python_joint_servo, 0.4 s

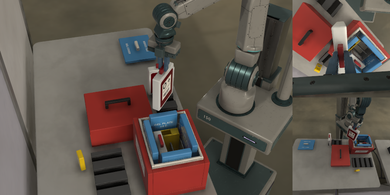R joints -7 -14 -43 119 -10 72 -41, 286 -222 412, 0 0 -100, -16 99 0, 12. Torso joints 526. Base. Camera 1238 435 1391, -56 -44 -70, -61 79 -1
arm.servo_j([-0.121, -0.246, -0.755, 2.078, -0.173, 1.248, -0.724])
arm.gripper.move(0.012)
torso.move(0.526)
base.move(0.000, 0.000, 0.000)

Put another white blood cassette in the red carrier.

arm.servo_j([-0.304, -0.148, -0.637, 2.020, -0.088, 1.241, -0.947])
arm.gripper.move(0.000)
